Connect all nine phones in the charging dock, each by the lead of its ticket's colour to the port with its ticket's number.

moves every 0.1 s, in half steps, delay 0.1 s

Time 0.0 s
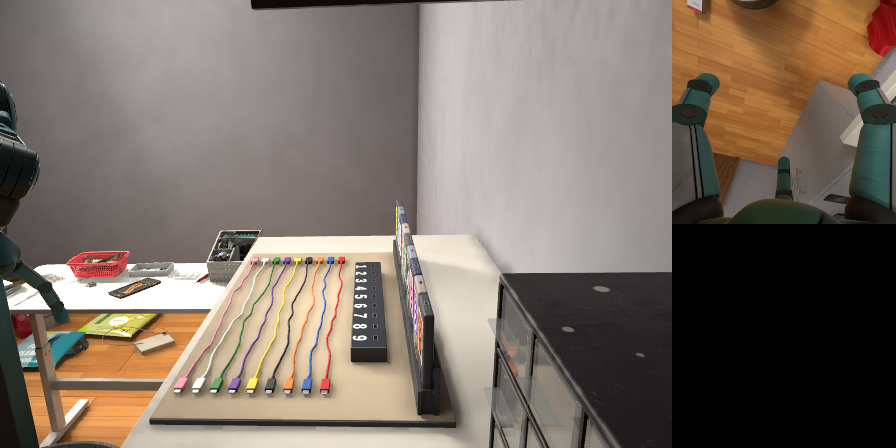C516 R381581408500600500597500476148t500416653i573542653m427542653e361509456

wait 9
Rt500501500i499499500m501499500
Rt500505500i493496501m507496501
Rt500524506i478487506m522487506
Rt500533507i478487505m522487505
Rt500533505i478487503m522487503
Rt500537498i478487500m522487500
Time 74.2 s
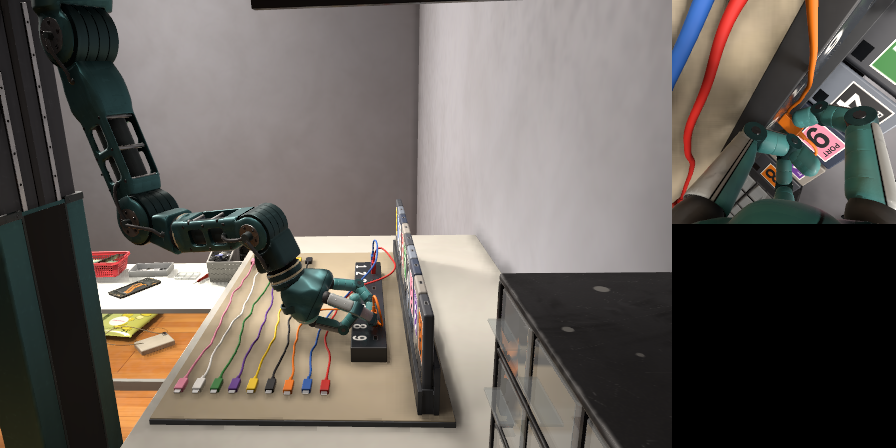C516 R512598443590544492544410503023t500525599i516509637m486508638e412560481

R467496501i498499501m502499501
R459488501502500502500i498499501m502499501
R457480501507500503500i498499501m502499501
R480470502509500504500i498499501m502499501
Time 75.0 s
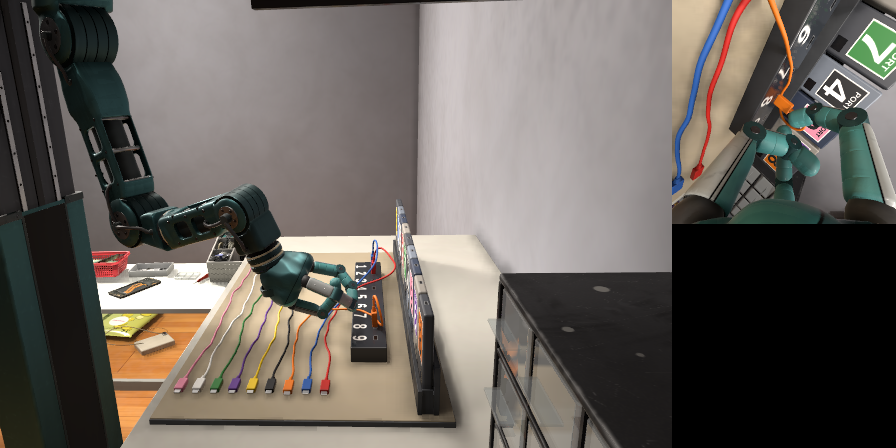C516 R505591444588547495547412498017t500525600i512507639m490506640e408561482

Ri498499500m502499500
Ri495497503m501499504
Ri496498503m500500504
R500500500i498499504m499500505
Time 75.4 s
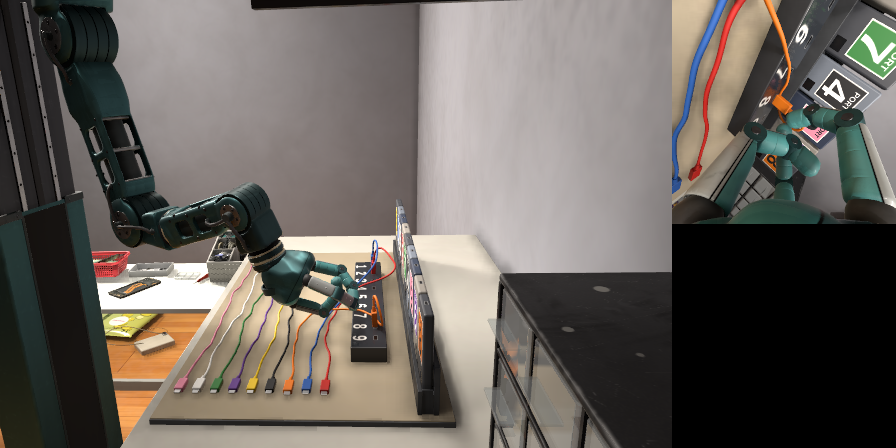C516 R505590444588547495547412498014t500525599i510506640m491505641e408561482

Ri502501505m497501505
Ri504502505m496502505
Ri504502505m496503505
Ri505503505m496502504
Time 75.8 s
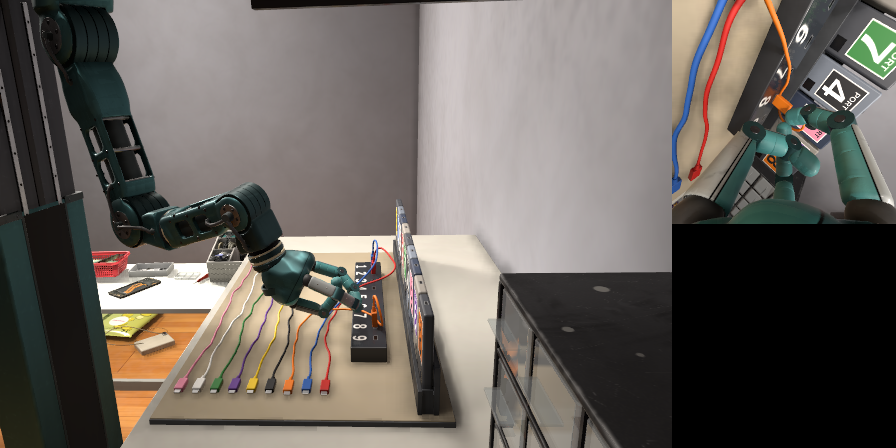C516 R505591444588547495547412498016t500525599i510506647m489507648e408561482

Ri504502505
hold
hold
hold
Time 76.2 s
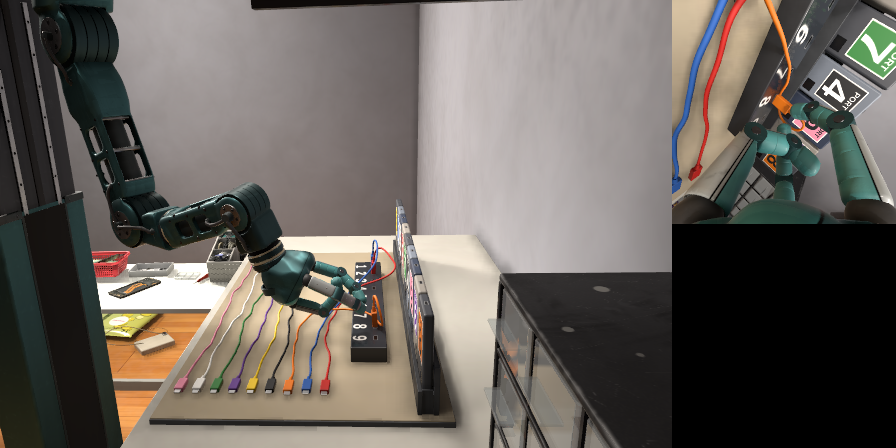C516 R505590444588547495547412498023t500525599i515509653m485509652e408561482

hold
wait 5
R510500498
R518502498
R522502499
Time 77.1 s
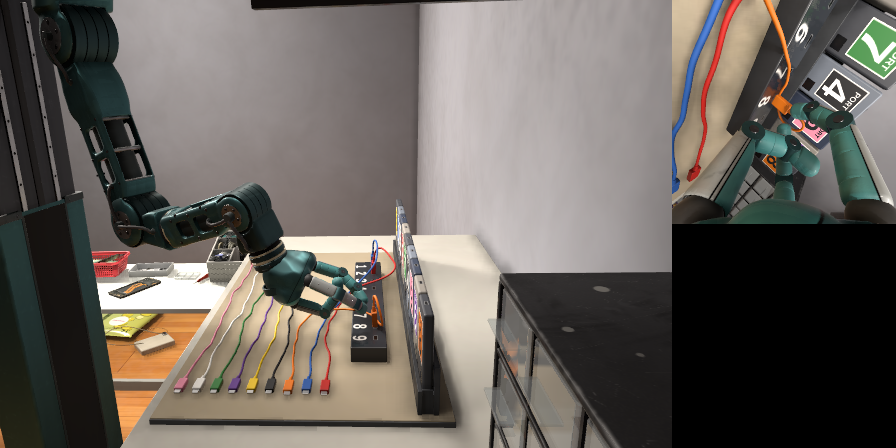C516 R506591443588547495547412498023t500525599i515509653m485509652e409561481

R522502499
R520500498
R514500499
hold
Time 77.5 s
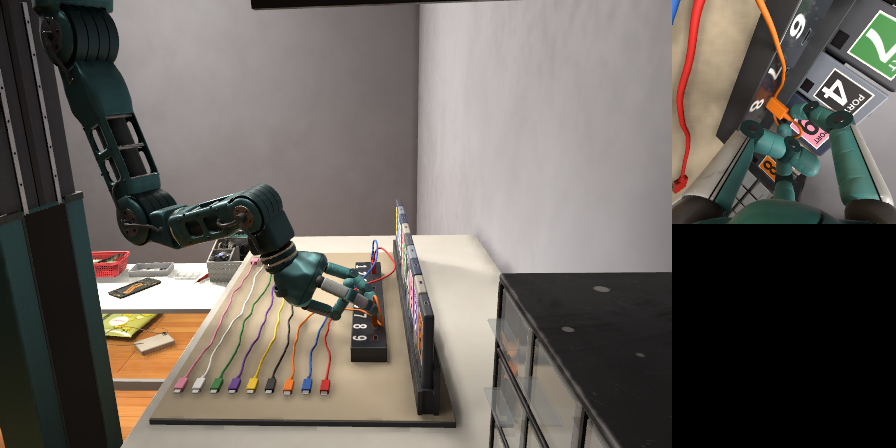C516 R510591443588547495547412498023t500525599i515509653m485509652e412559480

hold
R500500500
hold
Ri492495500m508495501
hold
Rm507496500
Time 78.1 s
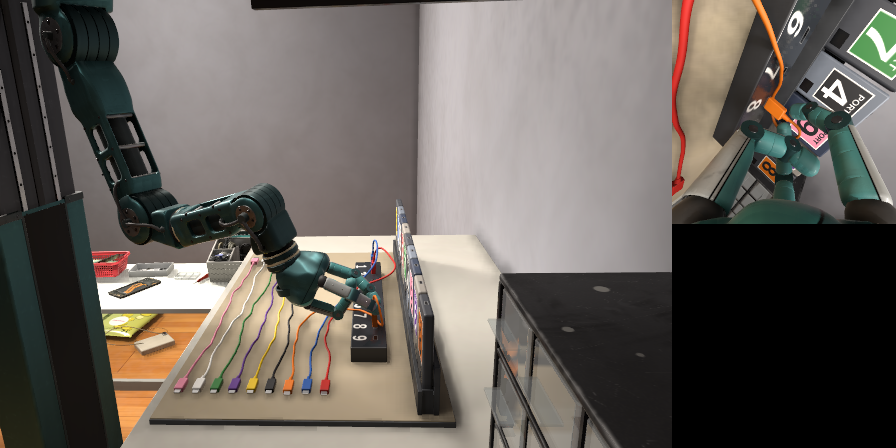C516 R511591443588547495547412498019t500525599i512507653m488507653e413559480

hold
Ri495497498m505497498
Ri493496496m507496497
Ri492495495m508495496
